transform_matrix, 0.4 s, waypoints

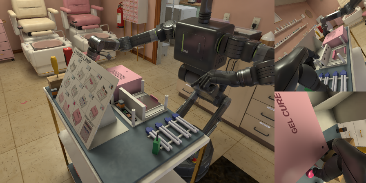R 594 -352 56, -13 -38 -92, 91 31 -26, 34, tips 15 22 124, 23 71 125, 7 72 125, -10 40 66, -22 39 59. L 389 297 203, 17 -39 -91, -36 83 -42, 65, tips 15 9 124, 15 -99 126, 6 -43 74, -10 -40 66, -22 -39 60. Base. Camera 979 609 577, -53 -66 -53, -79 62 2
right matrix: -0.383 0.915 -0.131 0.594 0.871 0.310 -0.380 -0.352 -0.307 -0.259 -0.916 0.056; gripper: 0.034; thumb: 0.015 0.022 0.124; index: 0.023 0.071 0.125; middle: 0.007 0.072 0.125; ring: -0.010 0.040 0.066; little: -0.022 0.039 0.059
left matrix: -0.917 -0.362 0.169 0.389 -0.399 0.832 -0.385 0.297 -0.001 -0.421 -0.907 0.203; gripper: 0.065; thumb: 0.015 0.009 0.124; index: 0.015 -0.099 0.126; middle: 0.006 -0.043 0.074; ring: -0.010 -0.040 0.066; little: -0.022 -0.039 0.060
base: 0.000 0.000 0.000

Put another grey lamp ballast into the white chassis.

right matrix: -0.407 0.891 -0.201 0.595 0.854 0.294 -0.429 -0.352 -0.323 -0.346 -0.881 0.057; middle: 0.007 0.072 0.126; little: -0.022 0.040 0.059
left gripper: 0.064; index: 0.015 -0.102 0.125; middle: 0.006 -0.044 0.073; little: -0.021 -0.039 0.060
